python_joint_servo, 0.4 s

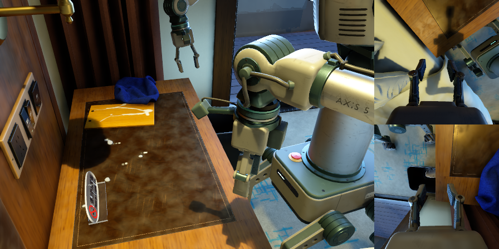R joints 58 93 -64 116 94 -71 -65, 349 -442 597, -15 17 -97, 98 -6 -17, 50. L joints 101 57 -87 122 84 -89 19, 465 230 691, 1 0 -100, -72 -70 0, 50. Torso joints 121. Base. Camera 690 577 1090, -25 -78 -58, -95 31 -1
right.servo_j([1.018, 1.616, -1.122, 2.021, 1.638, -1.234, -1.132])
right.gripper.move(0.050)
left.servo_j([1.771, 1.002, -1.513, 2.131, 1.474, -1.555, 0.329])
left.gripper.move(0.050)
torso.move(0.121)
base.move(0.000, 0.000, 0.000)

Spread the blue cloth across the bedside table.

right.servo_j([1.128, 1.322, -1.049, 1.930, 1.416, -1.432, -1.133])
left.servo_j([1.772, 1.003, -1.512, 2.133, 1.475, -1.555, 0.329])
